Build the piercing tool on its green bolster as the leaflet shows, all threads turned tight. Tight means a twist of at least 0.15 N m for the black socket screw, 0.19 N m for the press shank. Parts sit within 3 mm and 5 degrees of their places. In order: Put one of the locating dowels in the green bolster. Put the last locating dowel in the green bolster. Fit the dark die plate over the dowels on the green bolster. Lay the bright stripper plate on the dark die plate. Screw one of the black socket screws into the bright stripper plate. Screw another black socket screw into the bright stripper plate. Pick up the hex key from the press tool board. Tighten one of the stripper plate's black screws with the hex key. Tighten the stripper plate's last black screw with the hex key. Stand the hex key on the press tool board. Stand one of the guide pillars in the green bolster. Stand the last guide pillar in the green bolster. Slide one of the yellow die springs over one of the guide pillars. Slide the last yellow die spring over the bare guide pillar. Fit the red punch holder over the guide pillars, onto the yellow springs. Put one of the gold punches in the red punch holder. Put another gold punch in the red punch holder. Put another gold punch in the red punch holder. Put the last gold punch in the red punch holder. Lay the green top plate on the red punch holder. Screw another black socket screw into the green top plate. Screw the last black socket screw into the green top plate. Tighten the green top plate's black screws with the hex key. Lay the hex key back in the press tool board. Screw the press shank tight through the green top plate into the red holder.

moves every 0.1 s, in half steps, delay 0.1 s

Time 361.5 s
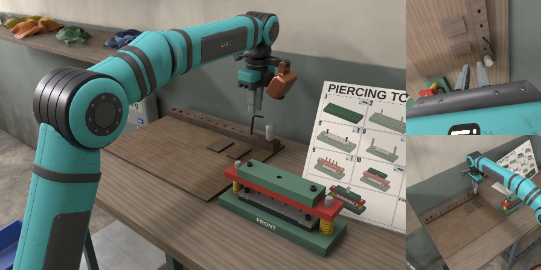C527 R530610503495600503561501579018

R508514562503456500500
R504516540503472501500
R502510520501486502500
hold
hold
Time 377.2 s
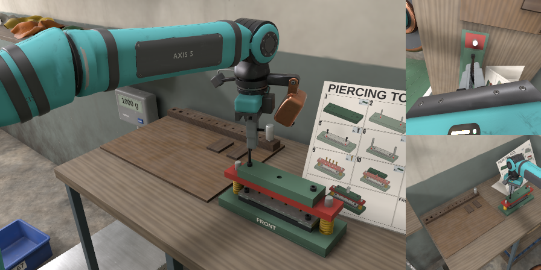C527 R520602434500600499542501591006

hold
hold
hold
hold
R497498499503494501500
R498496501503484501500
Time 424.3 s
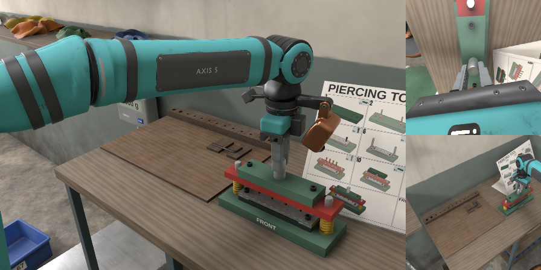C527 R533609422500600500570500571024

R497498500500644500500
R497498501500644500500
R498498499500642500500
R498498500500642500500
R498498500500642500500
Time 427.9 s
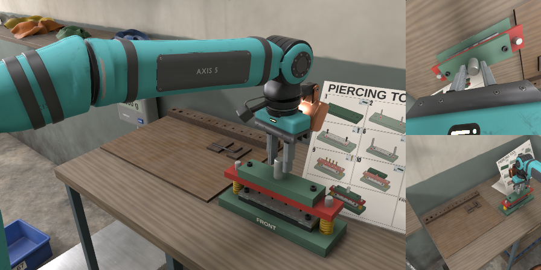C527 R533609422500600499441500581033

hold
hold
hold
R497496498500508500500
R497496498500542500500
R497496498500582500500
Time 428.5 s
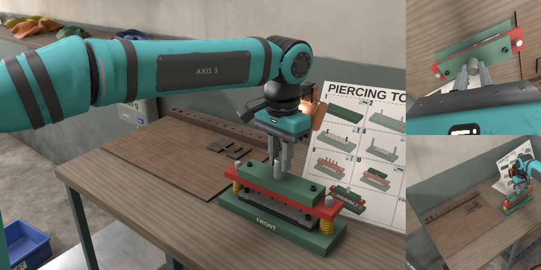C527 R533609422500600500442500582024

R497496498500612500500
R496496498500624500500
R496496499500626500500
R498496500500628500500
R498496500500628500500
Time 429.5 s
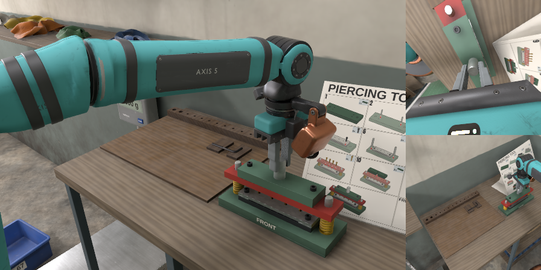C527 R533609422500600500590500543024

R496496499500628500500
R498496500500630500500
R498496498500630500500
R498498498500626500500
R497498499500590500500
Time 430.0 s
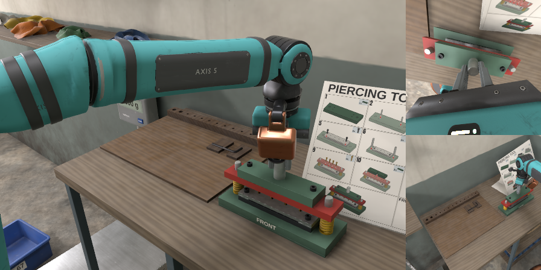C527 R533609422500600500589500454024

hold
hold
hold
hold
hold
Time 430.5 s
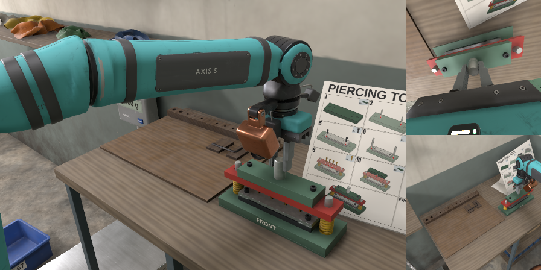C527 R533609422500600500572500430024

R497498500500502500510
R497498500500502500509
hold
hold
R497496497
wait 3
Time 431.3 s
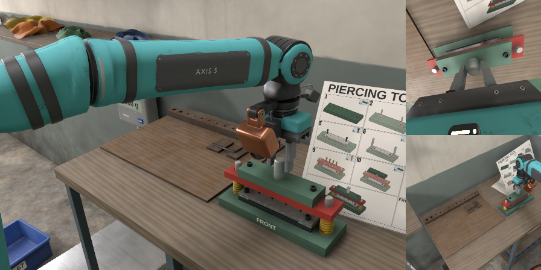C527 R533609422500600500571500430033

R497488500
R497476500
R497460500
R499448499
R499434499
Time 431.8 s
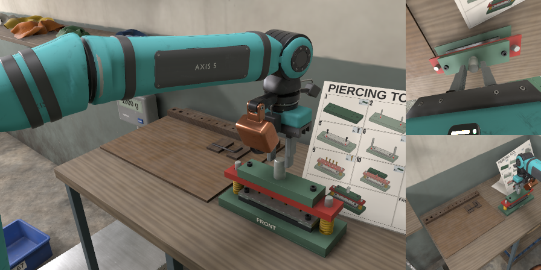C527 R533604422500600500571500430033

R499428499500500500505
R496426499
R496432499500500500512
R497446500
R497462500
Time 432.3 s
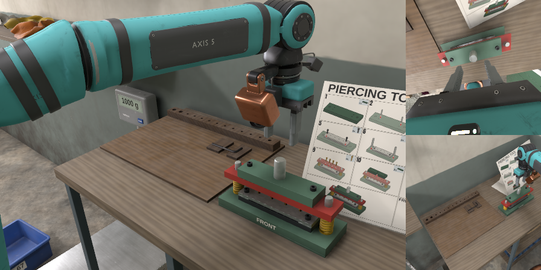C527 R533590422500600500571500430050

R499478499
hold
hold
hold
hold
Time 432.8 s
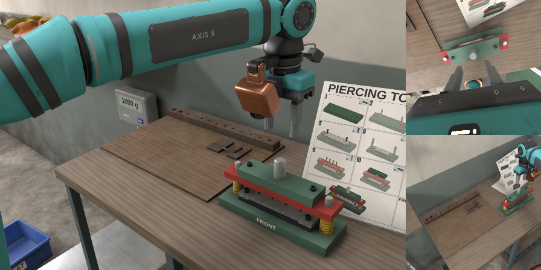C527 R533588422500600500571500430050

hold
hold
hold
hold
hold
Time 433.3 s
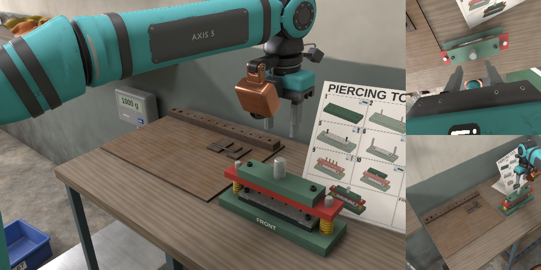C527 R533588422500600500571500430050

done
